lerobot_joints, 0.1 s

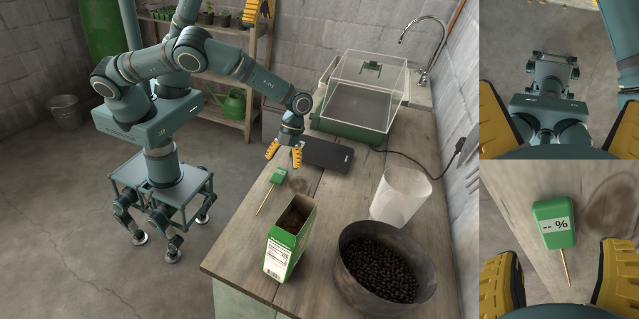R joints -11 63 4 65 -46 70 -53, 672 -99 70, 0 -34 -94, 100 -1 0, 66. L joints -35 26 -3 70 -16 95 33, 504 10 449, 0 0 -100, 0 -100 0, 87. Torso joints 116. Camera 835 -781 635, -33 70 -64, 89 45 3
{"right_j1.pos": -10.7, "right_j2.pos": 63.2, "right_j3.pos": 4.1, "right_j4.pos": 65.3, "right_j5.pos": -45.9, "right_j6.pos": 70.3, "right_j7.pos": -53.3, "right_grip.pos": 75, "left_j1.pos": -35.2, "left_j2.pos": 26.4, "left_j3.pos": -2.7, "left_j4.pos": 69.8, "left_j5.pos": -15.6, "left_j6.pos": 94.7, "left_j7.pos": 32.9, "left_grip.pos": 100, "t1.pos": 115.8}

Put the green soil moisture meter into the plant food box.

{"right_j1.pos": -10.1, "right_j2.pos": 65.2, "right_j3.pos": 3.4, "right_j4.pos": 66.3, "right_j5.pos": -47.1, "right_j6.pos": 66.7, "right_j7.pos": -51.8, "right_grip.pos": 74, "left_j1.pos": -35.2, "left_j2.pos": 26.3, "left_j3.pos": -2.7, "left_j4.pos": 69.9, "left_j5.pos": -15.6, "left_j6.pos": 94.7, "left_j7.pos": 32.9, "left_grip.pos": 100, "t1.pos": 115.8}
